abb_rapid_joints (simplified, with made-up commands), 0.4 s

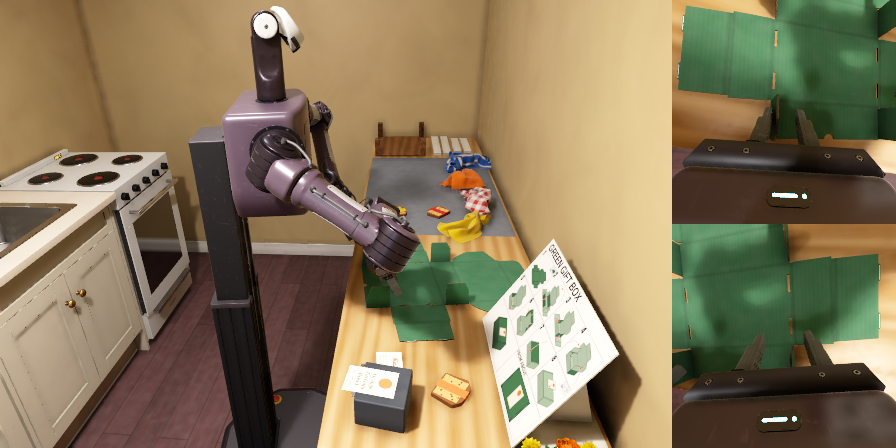R joints 62 29 -102 115 -62 -55 164, 362 -27 76, 40 11 -91, 3 -99 -11, 56. L joints 40 73 -109 131 14 -50 86, 312 191 62, 50 -13 -86, -3 -99 13, 33. Torso joints 875. Base. Camera 215 -1198 870, -1 89 -45, 100 -1 -4
T_ROB_R: MoveAbsJ [61.6,28.9,-101.7,115.0,-61.6,-55.2,163.6], v10, fine, tool0;
T_ROB_R: g_MoveTo 55.7;
T_ROB_L: MoveAbsJ [40.1,72.9,-108.5,130.9,13.6,-49.8,86.2], v10, fine, tool0;
T_ROB_L: g_MoveTo 32.8;
Set_torso [875.4];
Set_base [0.0,0.0,0.0];

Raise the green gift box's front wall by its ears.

T_ROB_R: MoveAbsJ [57.2,27.8,-101.1,110.6,-56.0,-68.7,155.1], v100, fine, tool0;
T_ROB_R: g_MoveTo 69.7;
T_ROB_L: MoveAbsJ [27.5,60.7,-115.0,123.0,65.0,-46.1,48.1], v150, fine, tool0;
T_ROB_L: g_MoveTo 29.8;
Set_torso [877.5];
